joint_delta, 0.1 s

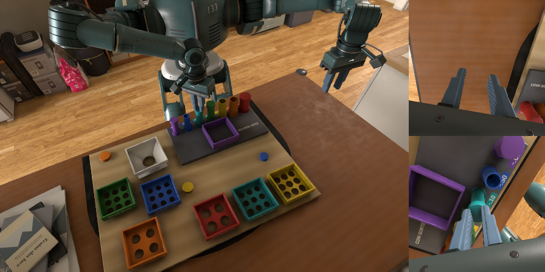R joints 118 21 -112 122 -73 67 -48, 324 -43 122, 1 1 -100, -65 -76 -1, 15. L joints 109 70 -96 103 -81 101 -141, 422 369 197, 1 1 -100, 10 -100 -1, 33. Torso joints 337. Base. Camera 913 -119 683, -63 9 -77, 21 98 -5

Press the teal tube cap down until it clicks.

R480495482498481483503500 L500496500494501501498500 T498 B500500500
